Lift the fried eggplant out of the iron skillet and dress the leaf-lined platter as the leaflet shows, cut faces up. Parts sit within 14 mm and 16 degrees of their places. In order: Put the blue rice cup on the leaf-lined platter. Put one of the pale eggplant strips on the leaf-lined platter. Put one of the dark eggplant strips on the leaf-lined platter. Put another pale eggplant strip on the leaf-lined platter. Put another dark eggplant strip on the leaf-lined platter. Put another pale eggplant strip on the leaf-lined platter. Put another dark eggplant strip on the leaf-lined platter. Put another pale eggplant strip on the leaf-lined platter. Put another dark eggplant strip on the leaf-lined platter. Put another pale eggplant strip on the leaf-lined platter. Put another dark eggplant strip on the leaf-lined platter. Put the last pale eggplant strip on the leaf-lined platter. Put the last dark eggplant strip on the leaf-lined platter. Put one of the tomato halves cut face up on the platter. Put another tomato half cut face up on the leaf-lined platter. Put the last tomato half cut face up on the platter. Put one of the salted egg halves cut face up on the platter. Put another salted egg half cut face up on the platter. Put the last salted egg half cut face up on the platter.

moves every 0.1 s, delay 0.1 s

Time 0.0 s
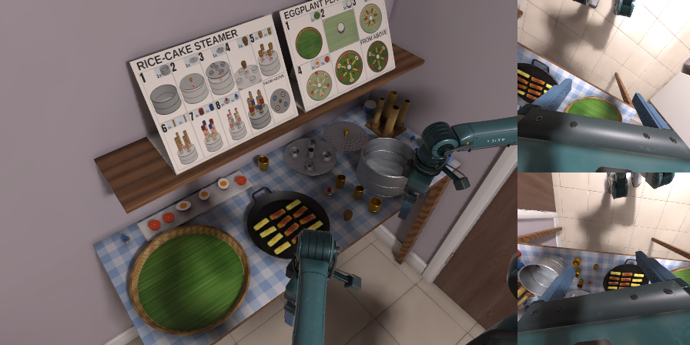C546 R598692409499600500443500418110e674631410 L525700346500600499443500418110e517655272

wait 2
R499500500499501501500
R498500500498503503500
R496501499496506506500e508502499
R495501499495508508500e511501497
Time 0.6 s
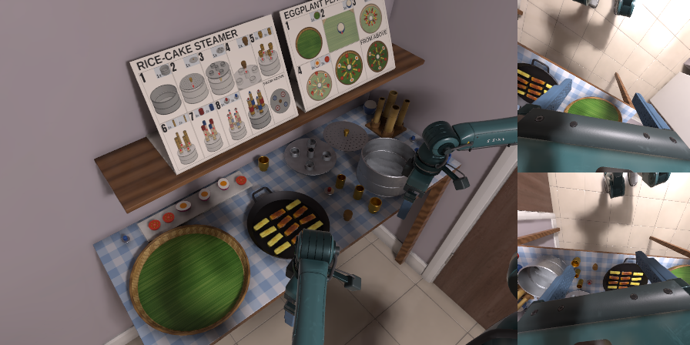C546 R597692409495600497440494420110e675632410 L525700346500600499443500418110e517655272

R493499499493510510500e513503498
R491498499491512512500e515506499
R488497500489515514500e517507498
R486496501488517517500e519510498
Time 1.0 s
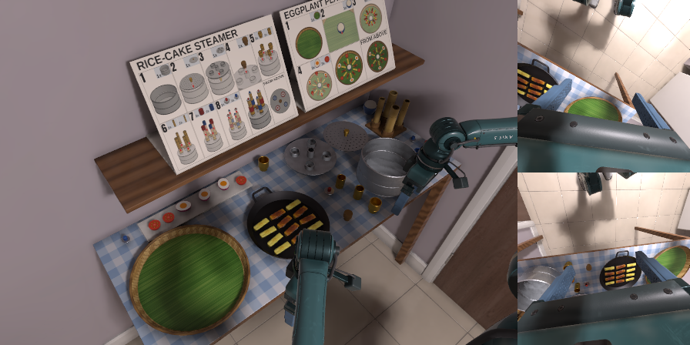C546 R593691408476596487429473434110e681634409 L525700346500600499443500418110e517655272

R483492503486519519500e521513498
R482489504484521520500e521515498
R481486507481523521500e521518499
R479483511479525522500e521520500
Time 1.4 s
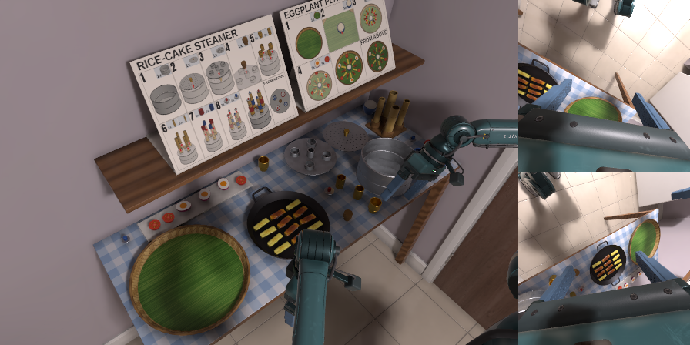C546 R585686411439576478428435475110e691640408 L525700346500600500443500418110e517655272

R479480515477526523500e519522500
R481477519475526524500e518524500
R483476525472527525500e516527501
R484477530470527525500
